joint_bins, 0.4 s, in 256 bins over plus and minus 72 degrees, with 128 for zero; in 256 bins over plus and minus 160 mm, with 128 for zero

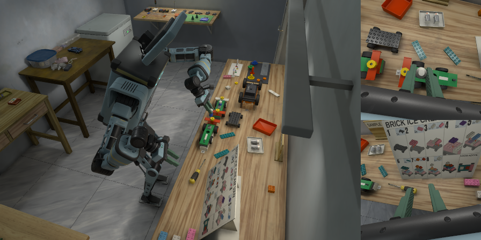R joints 7 51 57 130 -101 93 -3, 373 -493 255, 67 15 -72, 22 -98 0, 32. L joints 119 16 -97 118 -124 86 95, 471 -11 182, 56 -9 -83, -17 -98 -1, 20. Torso joints 420. Base. Camera 595 -1219 1127, -20 74 -64, 97 22 -4

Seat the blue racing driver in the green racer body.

128 128 128 128 128 128 128 75 119 109 123 112 121 130 137 28 128 128 128 128
